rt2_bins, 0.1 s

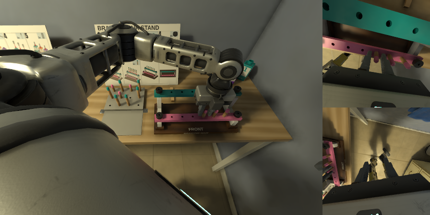R 326 -203 232, 0 0 -100, -47 -88 0, 42. L 418 73 105, 0 0 -100, 61 -79 0, 27. Base. Head 37 53. Camera 100 45 492, 49 37 -79, 60 -80 0

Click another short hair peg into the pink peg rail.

0 128 128 128 128 128 128 158 128 129 140 128 128 128 193 128 128 128 128 128
